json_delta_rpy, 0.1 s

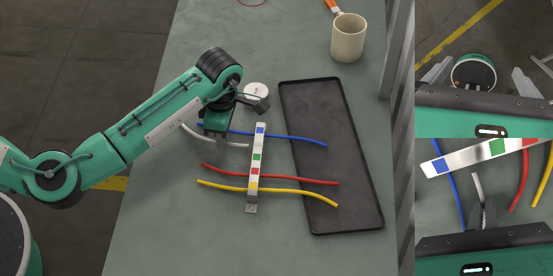R 658 -602 32, 0 0 -100, -77 -63 0, 7. L 633 -16 188, 0 0 -100, 0 -100 0, 110. Camera 121 -1349 1107, 36 54 -76, 80 -60 -4

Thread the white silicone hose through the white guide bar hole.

{"right": {"position": {"x": 0.5, "y": 0.2, "z": 0.1}, "grip": 0.00}}
